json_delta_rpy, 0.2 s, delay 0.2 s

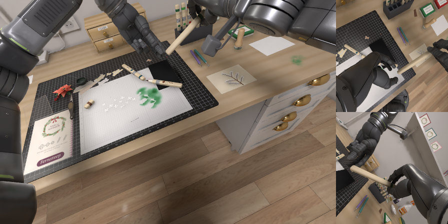R 675 166 203, 62 35 -70, 27 75 61, 11, tips 14 33 124, 23 59 125, 6 60 125, -10 43 56, -22 42 51. L 589 255 147, -26 -74 -62, -67 -32 67, 27, tips 15 -26 124, 24 -68 126, 6 -68 125, -10 -41 65, -22 -40 57. Camera 237 39 388, 51 34 -79, 40 -91 -14

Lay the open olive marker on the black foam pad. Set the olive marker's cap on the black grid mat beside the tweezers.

{"right": {"grip": 0.00}, "left": {"position": {"x": 12.6, "y": -12.3, "z": 7.3}, "grip": 0.31, "ring": {"ring_x": 0.1, "ring_y": 0.2, "ring_z": 0.9}}}
